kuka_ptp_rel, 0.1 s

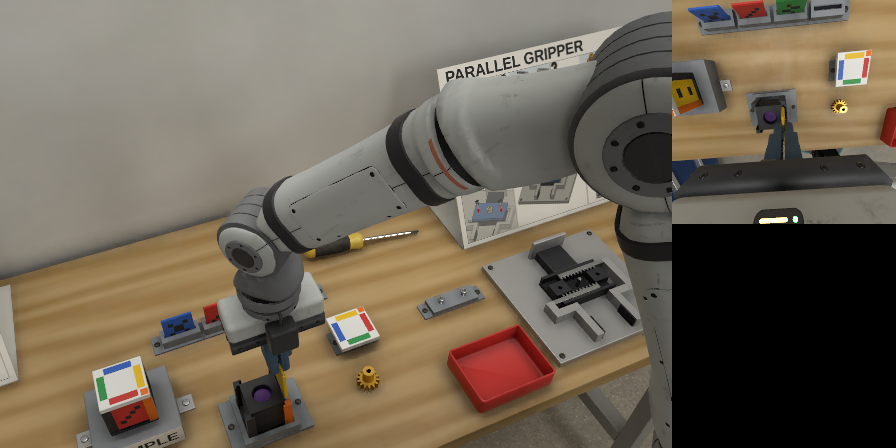R joints -54 20 113 0 48 42, 336 377 917, 0 -1 -100, 20 -98 1, 3. Torso joints 430. Camera -118 400 1584, 70 -15 -69, -21 -98 0

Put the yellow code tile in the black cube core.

PTP_REL {A1 0.24, A2 0.29, A3 -0.06, A4 0.62, A5 -0.02, A6 -0.67}
GRIP(0.4)
